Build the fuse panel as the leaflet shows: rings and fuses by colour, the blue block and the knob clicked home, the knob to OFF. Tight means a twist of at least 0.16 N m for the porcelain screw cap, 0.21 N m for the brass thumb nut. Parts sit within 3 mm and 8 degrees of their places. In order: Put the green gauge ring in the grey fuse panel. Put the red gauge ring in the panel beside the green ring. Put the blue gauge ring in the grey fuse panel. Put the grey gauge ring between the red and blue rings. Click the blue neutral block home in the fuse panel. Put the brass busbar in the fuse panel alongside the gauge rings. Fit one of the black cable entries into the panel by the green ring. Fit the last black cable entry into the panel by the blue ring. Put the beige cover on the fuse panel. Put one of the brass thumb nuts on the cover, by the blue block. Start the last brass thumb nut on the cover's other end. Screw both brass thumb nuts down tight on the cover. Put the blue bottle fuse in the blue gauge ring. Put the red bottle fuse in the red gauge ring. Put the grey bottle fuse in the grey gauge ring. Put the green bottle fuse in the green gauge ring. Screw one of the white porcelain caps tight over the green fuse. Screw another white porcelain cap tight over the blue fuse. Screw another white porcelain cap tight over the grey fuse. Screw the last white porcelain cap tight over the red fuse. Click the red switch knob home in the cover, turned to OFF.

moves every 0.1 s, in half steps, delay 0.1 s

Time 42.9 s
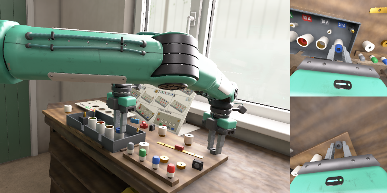C512 R564584429500600499548499412024e508504359 L478573435501600500570500428024e405501492

hold
hold
hold
L497498500499500498510
hold
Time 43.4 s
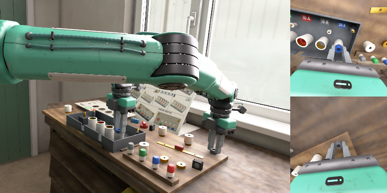C512 R564584429500600499548499412024e508504359 L478573435501600500570499428024e405501492

L497498500
hold
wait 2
L497488503500498500500
L498480507500494500500
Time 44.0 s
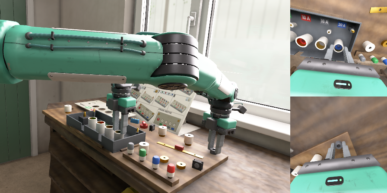C512 R564584429500600499548499412024e508504358 L478573435501600499570499429034e405500492

L500484518500484500500
L503494531500472500492
R494484500 L507498552500454500500
R490466501499498498500 L510498570500436500500
